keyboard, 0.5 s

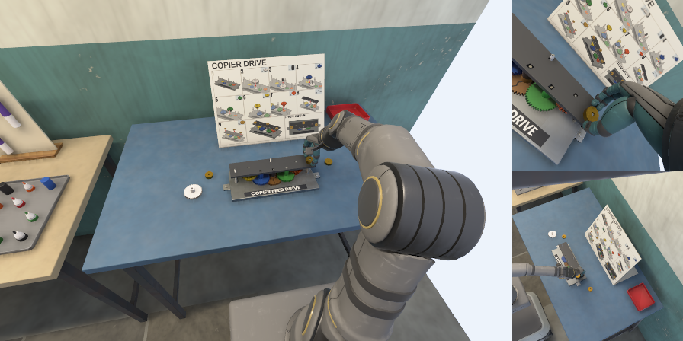R 172 496 521, 0 100 -1, -20 1 98, 31, tips 13 18 104, 20 61 105, 5 61 105. Base. Head -9 47. Camera 574, 0 73 69, 100 0 0

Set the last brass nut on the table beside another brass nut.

> f1 s2 e42
